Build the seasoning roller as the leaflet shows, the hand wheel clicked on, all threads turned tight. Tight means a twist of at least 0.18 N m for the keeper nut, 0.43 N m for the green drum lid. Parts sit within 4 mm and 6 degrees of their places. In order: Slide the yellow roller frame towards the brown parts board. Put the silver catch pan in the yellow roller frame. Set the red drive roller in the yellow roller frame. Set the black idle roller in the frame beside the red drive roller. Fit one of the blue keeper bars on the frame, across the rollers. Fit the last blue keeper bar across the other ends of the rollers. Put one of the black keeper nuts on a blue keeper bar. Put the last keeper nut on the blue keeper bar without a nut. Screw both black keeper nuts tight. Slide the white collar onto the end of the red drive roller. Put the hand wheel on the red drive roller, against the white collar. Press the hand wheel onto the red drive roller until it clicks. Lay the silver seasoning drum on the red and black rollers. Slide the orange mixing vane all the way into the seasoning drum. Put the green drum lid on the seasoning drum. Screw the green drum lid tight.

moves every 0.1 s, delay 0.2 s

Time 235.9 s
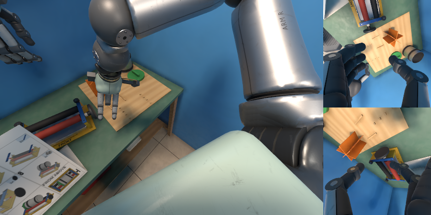C554 R450584333455585529512538408051t500465645i523601630m500533646r477603629e547507340 L413540331493597524472475593046t500533645i523469647m500469647r477469647e407479238 E473554

R501475499e500479500 L501475498e502479502
R500473499e501478500 L501473498e503478503
R500476499e500480500 L501476499e502479503
R501478499e500481501 L501478500e501480503
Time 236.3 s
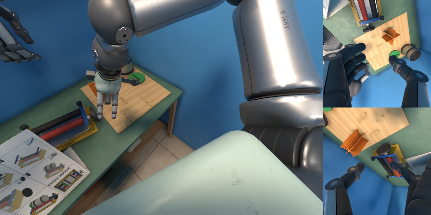C554 R450583333455585529512538408051t500465645i523601630m500533646r477603629e548508340 L413539331492597524472475593046t500533645i523469647m500469647r477469647e408479238 E473554

R501479499e500481501 L500480499e500480503
R500480499e499481501 L501480499e500480502
R500479499e499480501 L501478499e500480502
R501480499e500481501 L501479498e500481503
